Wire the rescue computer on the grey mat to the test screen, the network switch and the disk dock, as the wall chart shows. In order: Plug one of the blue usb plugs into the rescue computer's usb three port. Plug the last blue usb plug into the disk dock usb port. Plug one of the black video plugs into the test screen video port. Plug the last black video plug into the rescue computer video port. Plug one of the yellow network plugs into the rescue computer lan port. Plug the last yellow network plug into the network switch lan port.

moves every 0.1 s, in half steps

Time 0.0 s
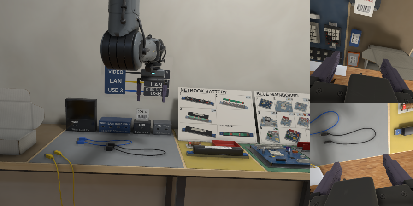C512 R497545478500600500600500501094e477497390 L299538507500600500600500501094e338488425

hold
R490506499506500500500 L508496496502500500500
R476516501516500501500 L521488491504500500500
R452532499530500500500 L541476482508502498500
R428546502544500500500 L563462478514504499500
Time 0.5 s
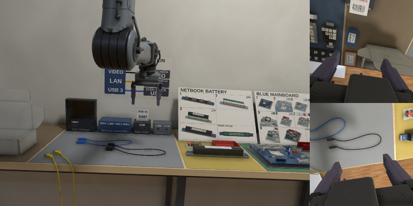C512 R490550479500599517600500501094e474497383 L306533504500600505600500500094e342490421

R408556501554500501500 L580458470518504499500
R400558500562500501500 L590460465520504499500e558524431
R400556500564500502500 L598472463520504499500
R402552498560500501500 L602488464522504497500
R420538498550500501500 L604498464522504497500
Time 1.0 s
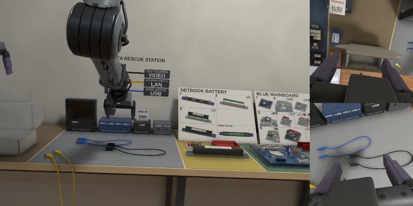C512 R463565479499576565600500501094e468491360 L331526494502597525600499496094e359496401

R444526497536500500500 L606504462522504497500
R470516500520500499500 L606506462522504497500
R488506501 L604506464524504497500
L604504464524506499500
L604504464524506499500
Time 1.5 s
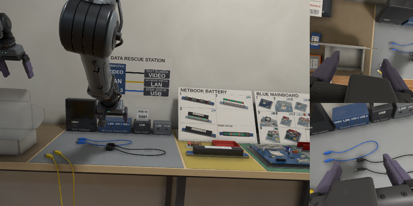C512 R458568479500567574600500501094e465490358 L361527484504589545600499492094e363495373

L600512464522504497500
L596526465520504497500e408484459
R500500500502500500500 L588548467518504497500e451486473
L580566468516504497500e491490473
L570576472516504499500e513494475
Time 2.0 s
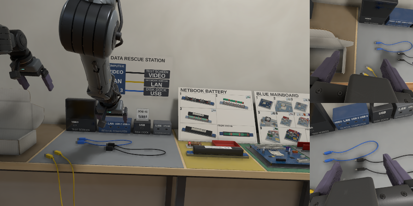C512 R458568479499567575600500501094e466490358 L384539475508579560599499488094e344491361

L566582474516504499500
L565582476514504499500
L561576477514504499500
L549562483512502499500
L531542486508502500500
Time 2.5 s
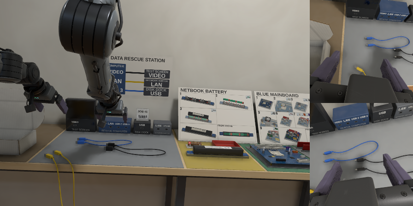C512 R458568479499567575600500501094e465490358 L400559469510571570599500486094e351491358

L516522493
L506508498
hold
hold
B501499500
B508495500
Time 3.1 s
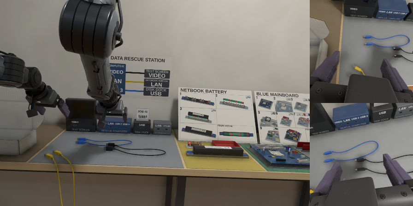C512 R458568479499567575600500501094e466490358 L401561468510571570599500485094e352491359

B519487500
B531478500
B540471500
B546468500
B547468500
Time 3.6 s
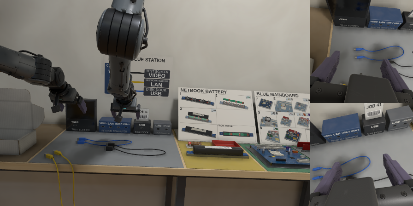C512 R472568499499567575600500501094e478490376 L415561489510571570599500485094e364491376

B543470500
B536474500
B526481500
B514490500
hold
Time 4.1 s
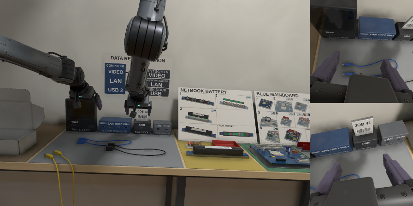C512 R483568515499567575600500501094e490490394 L426561504510571570599500485094e377491394

hold
hold
hold
hold
hold
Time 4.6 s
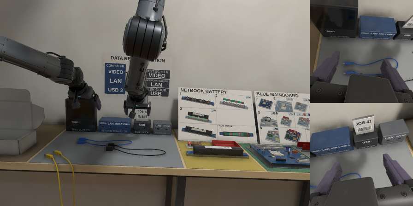C512 R482568514499567575600500501094e490490393 L425561503510571570599500485094e376491394

R489506489498498508460 L498504500498492498460
R475512475495494518460 L496510500494484496460
R461522454492490532460 L494518498488472491460
R445528441489486545500 L488524497487460487500
R436532430487484553500 L488530497485452485500
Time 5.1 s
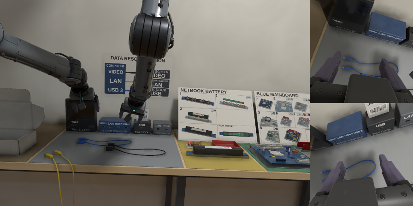C512 R471573503474568569596528508071e494488389 L423565503499576565599492511080e385491394

R430532424487482555460 L488532495481448485460
R432530426487482555465 L488530495481448485460e544504535
R438526432487484551500 L488532493483448483465e511514549
R453518451490488539500 L484532495483448485500e505514552
R470512466493492526500 L488532495481448485500e513510551
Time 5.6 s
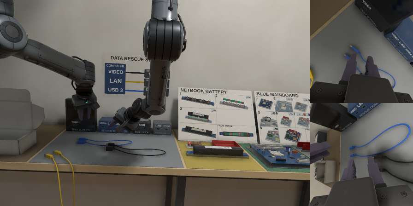C512 R456580486439556556573567514029e502490392 L420574501484587546579484559023e395493404

R487506485497494512500 L492530496481448483500e509510553
R494502496 L492530494481448483500e499510552
L490530491481448485500e493510552
L490530493481448485500e501506546
L492530494481448483500e504502540
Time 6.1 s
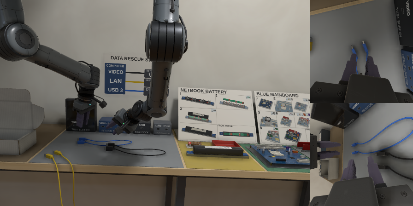C512 R455580485436554555571569515029e503491393 L418583500481596520538488592023e396495418

L496530494481450483500e500502534
L494528494483452485500e498502530
L494524496485456485500e501500524
L498518496489468489500e501498514
L498512498492480494500e498500508
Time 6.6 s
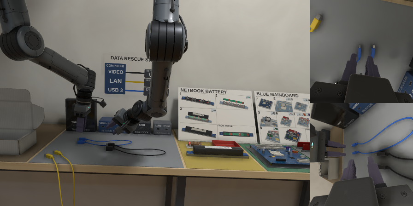C512 R455580485436554555571569515029e503491393 L417589498489599501500499600023e397495425

L498506498496490496500e496502502
hold
hold
hold
L496508498500498500500
L492516498500494500500
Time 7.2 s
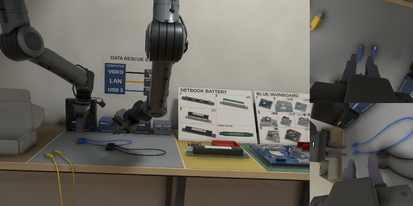C512 R455580485436554555571569515029e503491393 L416590498490600499496500600023e396495426

L488524495500492500500e498500504
L486532497500490500500e492500506
L482538497500490500500e496500508
L486536497502494500500e497500510
L494530498500496500500e495500512
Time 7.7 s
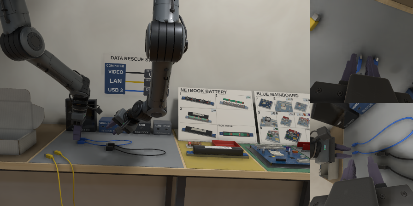C512 R455580485436554555571569515029e503491393 L413599497490600499488500599023e396495428

L496526498500498500500e495500512
L498518500
L500510500500500500477
hold
hold
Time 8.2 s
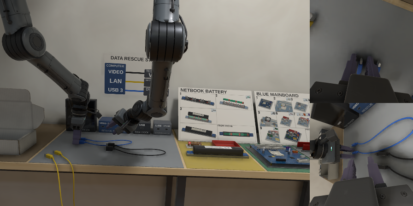C512 R455580485436554555571569515029e503490393 L412603497490599498487500599023e396495430

hold
hold
hold
hold
hold
hold
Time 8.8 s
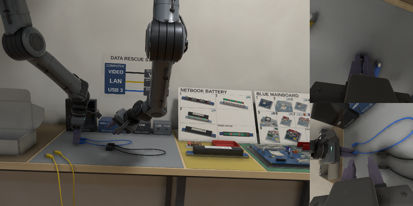C512 R455580485436554555571569515029e503491393 L412603497490599498487500599008e396495430

L500492500
L500482502502502500500
L504474502506510498500
L512470501508520494500
L520474499515532491500
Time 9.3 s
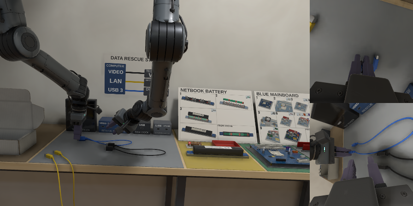C512 R455580485436554555571569515029e503491393 L414597497493600505498495600008e393496425

L526482501521542489500
L530488502525548487500
L532490504525550487500
L532490502525550487500e464500464
L534490502525550485500
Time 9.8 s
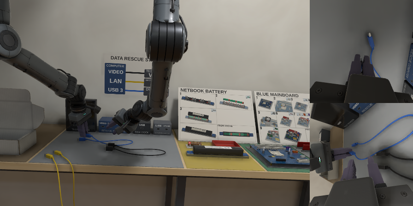C512 R455580485436554555571569515029e503491393 L422594498511596526540472587008e386496412

L534488500525552485500
L534488498525552485500
L534488498525550485500
L534488498525550485500
L534488498525552485500
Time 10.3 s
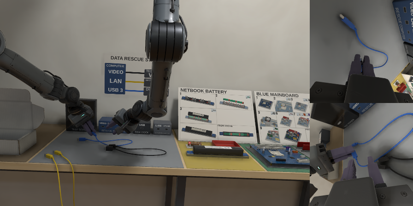C512 R455580485436554555571569515029e503491393 L432590497539585536569448550008e376496409

L532488496525552487500
L532488496525552487500
L532488496525550485500e459500544
R490500499 L530488494523548487500
R480500501 L526490493521544489500
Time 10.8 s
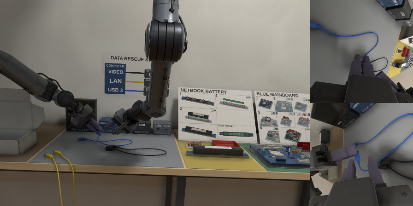C512 R453580485436554555571569515029e502491393 L441587495564571529574433501008e366496419

R476500501 L520492495515532491500
R480500501 L510494499508520494500
R488500499 L506498498504510498500
hold
hold
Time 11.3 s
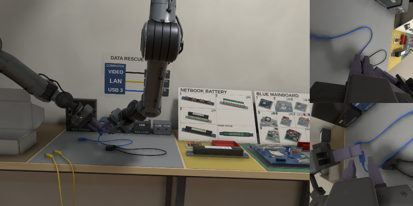C512 R450580485436554555571569515029e500491393 L443586495570567524571431487008e364496424

hold
R494508498500500502500
R486518495
R476524499
R468528504500498500500
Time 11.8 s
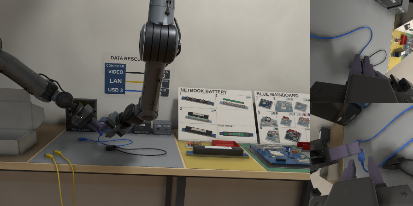C512 R446585484435553555570570515029e499492396 L443586495570567524571431487008e364496424

R469526510
R477520517
R485514513
R491508510
R496502506
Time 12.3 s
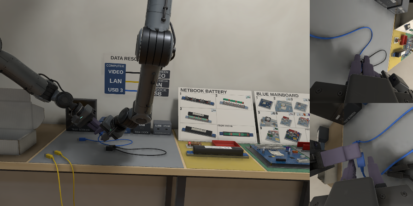C512 R441589488435553554570570516029e497494403 L443586495570567525571431487008e364496424

hold
hold
R500500500500500502471
hold
hold
hold
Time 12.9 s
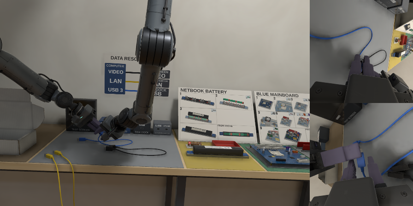C512 R441589488435553554570570516029e497494403 L443586495570567525571431487008e364496424

hold
hold
hold
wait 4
L500500500500500498511
hold
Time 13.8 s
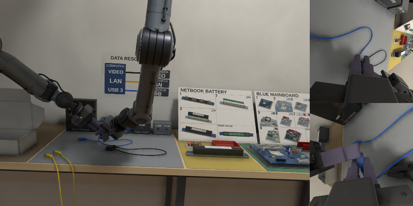C512 R441589488435553554570570516015e497494403 L443586495570567525571431487008e364496424

R498500500500500500500
R500500500
L498498500
L490490499
L480482497500498502504
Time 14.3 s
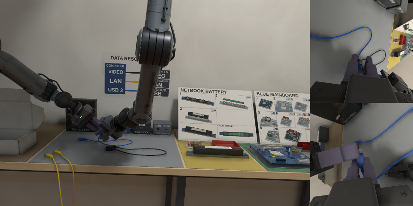C512 R441589488435553554570570516015e496494403 L442585495570567525570430487019e363496424

L468478498494488504500
R502500502 L462480504488478505500
R509502513498502492500 L465492512481464511500
R518504529495502482500 L469504518477452515500
R533508550492504467500 L473510521475448515500
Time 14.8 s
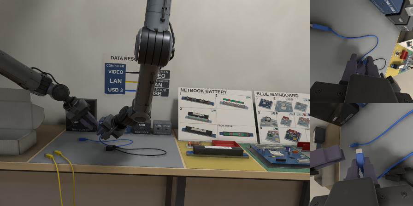C512 R443589491439558554574565514015e496494403 L433582497557576532576437516023e363495414

R548510571490506455500 L473512523475446515500
R557512583489506447500 L473512523473446515500
R561510588487506443500 L473512519473446515500
R559510587487506443500 L473512521473446517500
R555510583487506445500 L471512518473444517500
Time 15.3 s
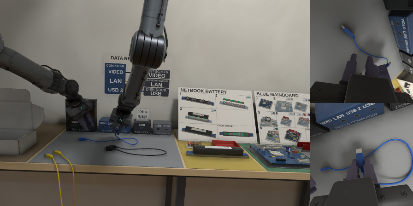C512 R458593513476584548597525505015e491496414 L425585502528590532562457566023e375496411

R548514571490506455500 L473510519473444517500
R533520556494504470500 L473510515473446517500
R518520535497502482500 L475510515473446517500
R507514518 L475510515473448517500e524502563
R500508506 L475508513475448517500
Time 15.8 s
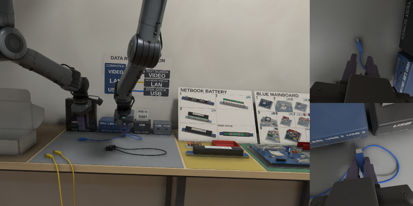C512 R466597526500590544600500501015e489496431 L418588506501599515523485596023e386497422

R498504502 L477508511477452515500
L485506509481464511500
L490502507488478507500
L494500502494490504500
R500500498
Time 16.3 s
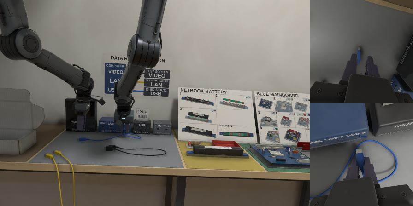C512 R466597526500590544600500501015e489496432 L414589508490600499494500600023e390496434

hold
L500500502
hold
hold
R502500508
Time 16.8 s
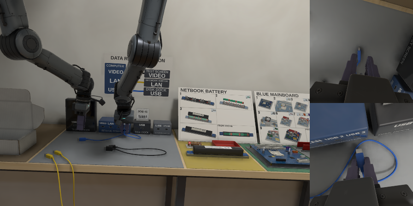C512 R466597526499590544600500501015e489496432 L414590508490600499495500600023e390496434

R501500518
R501500526
R500500528
R500500528
R501500524
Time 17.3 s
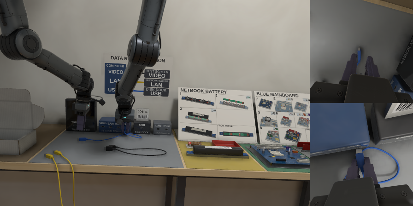C512 R466598532500590544600500501015e488495439 L414590508490600499495500600023e390496434

R499500522
R499498526
R500494528
R500496528502500500500
hold
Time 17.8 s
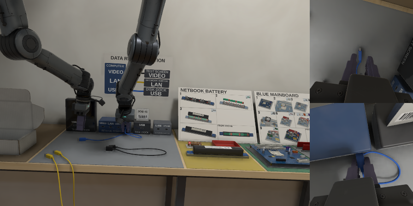C512 R466598535500590543600500501015e487494443 L414590508490600499495500600023e390496434

hold
hold
R499496514
R499498510
R500498504
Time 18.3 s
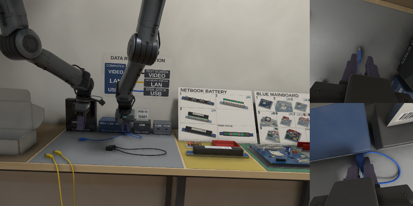C512 R466598535500590544600500501015e487494443 L414590508490600499495500600023e390496434

R500500498
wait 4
R500500496
R500500494
hold
hold
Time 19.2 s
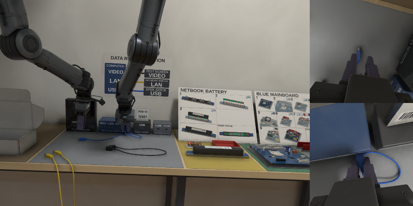C512 R466598535500590544600500501015e488494442 L414589508490600499495500600023e390496434

R500498494500500500511 L496512496500492500500
L494524494500484500500
L492536492500478500500
R500500496 L489544489500476500500
L492544492500482500500
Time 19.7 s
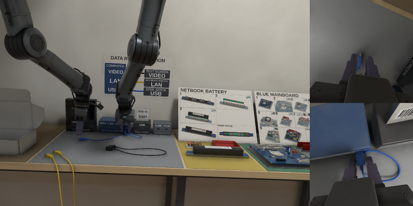C512 R466598534500590544600500501026e488495441 L412597507490600498480500598023e394495436

L496536496500490500500
L498524500
L498516500500500500477
L498508500
L500502500
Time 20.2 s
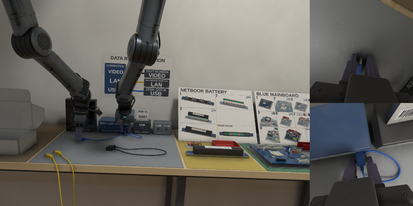C512 R466598534500590544600500501026e488495442 L411603506491600497475500597023e396494440

hold
hold
hold
R500498498 L500498500
R500486494 L500490500
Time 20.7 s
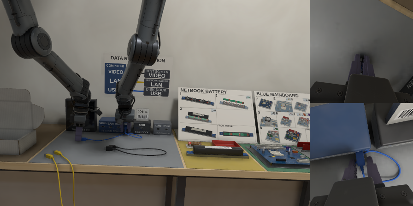C512 R466598534500590544600500501026e488495441 L411603506491600497475500597008e396494440

R499474488500500502503 L500482500502502500500
R494464468501500510500 L506474498506510498500
R489458443505498520500 L514470497510522495500
R483464415508496535500 L525476491516536493500e471510442
R474472398511496547500 L531484492523546491500
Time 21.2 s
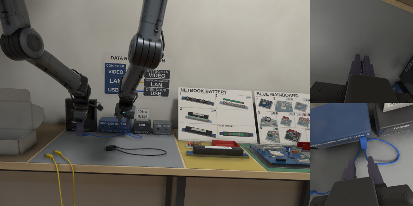C512 R463589522485587547599515503029e490496420 L414597506494600507492493599008e392496430

R470478386513494555500 L535488492525550489500
R471478382513494557500 L537490492525552487500
R472478386513494557500 L539490492527554487500
R472478394513494553500 L537490492527554487500
R479482419510496543500 L539490492527554487500
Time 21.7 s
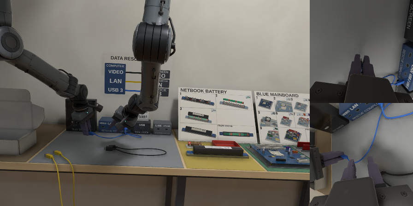C512 R455582491445563554579560512029e496491395 L424594503513595529538468587008e384497416

R487488447506498528500 L539488492527554487500e455500483
R493494476503498514500 L537488492525554487500e452500495
L537488488525554487500e456498504
L539488488527554487500e459498510
L539488486525554487500e461500518
